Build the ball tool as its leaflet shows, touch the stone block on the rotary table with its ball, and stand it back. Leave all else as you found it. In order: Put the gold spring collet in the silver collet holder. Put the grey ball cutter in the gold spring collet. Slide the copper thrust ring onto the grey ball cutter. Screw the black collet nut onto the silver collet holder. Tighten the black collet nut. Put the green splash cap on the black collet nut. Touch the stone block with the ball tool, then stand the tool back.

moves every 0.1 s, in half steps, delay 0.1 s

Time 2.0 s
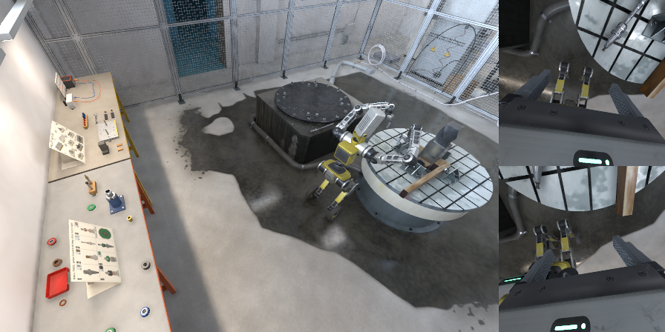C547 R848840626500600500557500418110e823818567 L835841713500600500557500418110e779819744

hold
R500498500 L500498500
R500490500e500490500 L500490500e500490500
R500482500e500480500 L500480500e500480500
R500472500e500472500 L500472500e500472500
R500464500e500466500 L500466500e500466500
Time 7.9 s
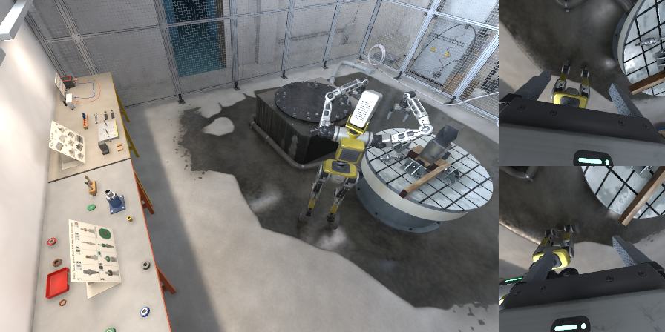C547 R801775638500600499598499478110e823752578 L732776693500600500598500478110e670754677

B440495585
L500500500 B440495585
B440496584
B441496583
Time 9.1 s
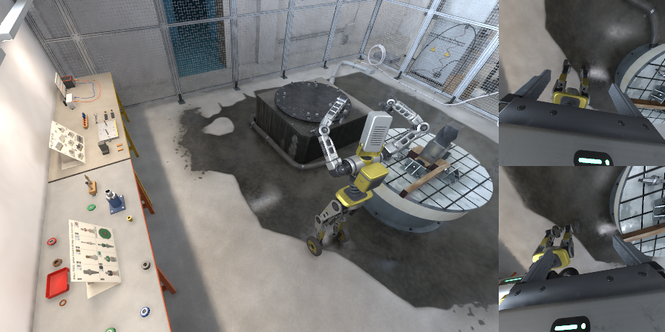C547 R760775616501600500588499547110e817752585 L672776613500600500588500547110e635754564

B466498548
L501500502 B470499543
L501500502 B474499537
R500500500 B478499531
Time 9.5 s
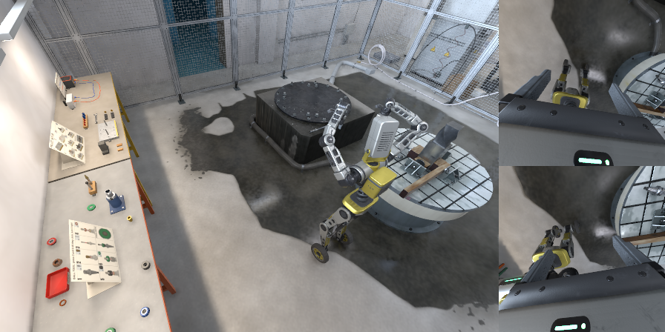C547 R756775611501600500582500557110e815752586 L669776598500600500582500557110e637754542

B483500524
L501500502 B488500517
R501500502 L500500503 B492500511
hold
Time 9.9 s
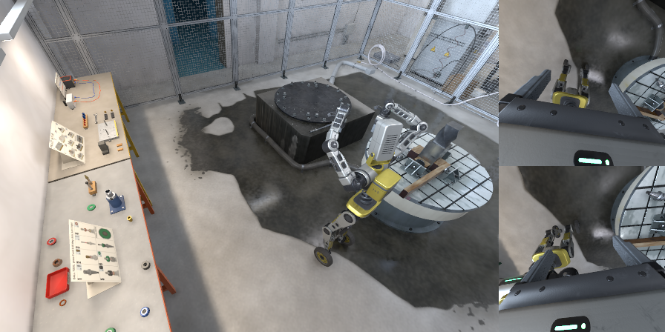C547 R754775607501600500579500561110e814753586 L668776590500600500579500561110e640754532

B501500502
B506500503
B510500506
B513500509
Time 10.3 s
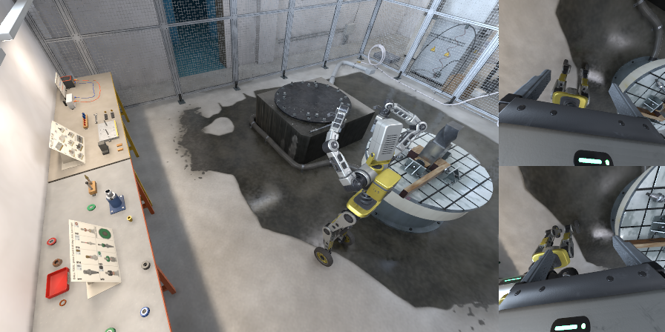C547 R751775610500600500578500562110e812753589 L665776591500600500578500562110e638754533

B517500511
B520500514
B524501516
B528501519
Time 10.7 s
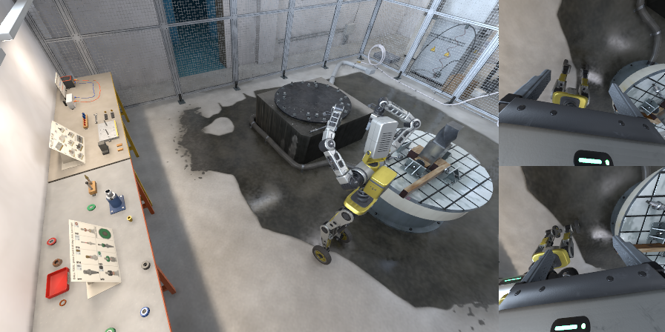C547 R743775617500600500576500565110e804753599 L657776595500600500576500565110e632754536

B532501521
B535500523
R498502501 B538501525
B542501527
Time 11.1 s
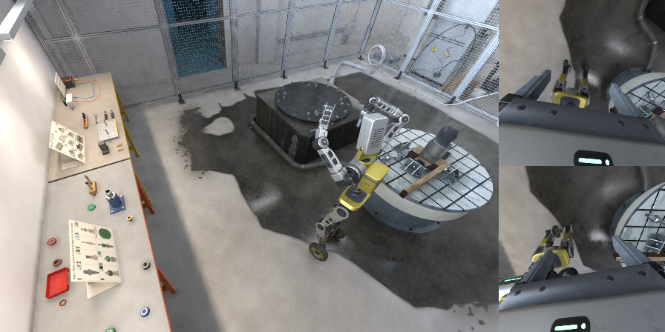C547 R726775629500600500571500570110e788753615 L642776601500600500571500570110e621754540

R497500500 B545501530
B548501532
B551502533
L499500498 B554502535
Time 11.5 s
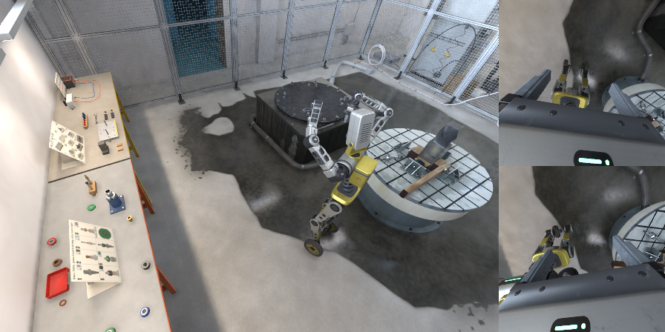C547 R698775646500600500563500578110e764753636 L617776609500600500563500577110e605754546

B557502537
B559502539
B562502541
B564502542
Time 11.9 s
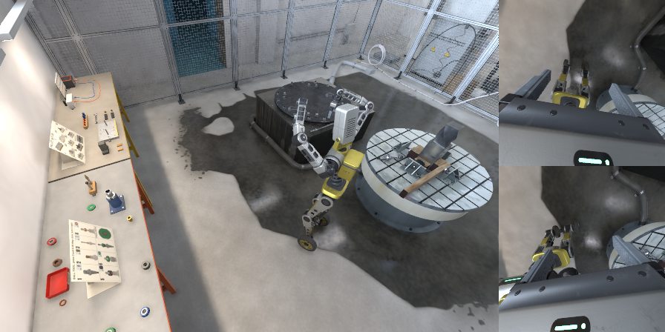C547 R669775659500600500555500584110e733753658 L593776614500600500555500584110e585754550

R497500500 B566503543
B567503544
B569503546
B571503547
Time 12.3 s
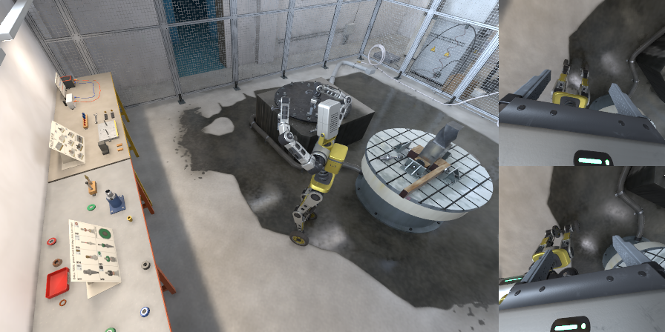C547 R630775671500600500543500590110e693752679 L561776616500600500543500590110e562754552

B573503548
B574503549
B575504549
B575504549
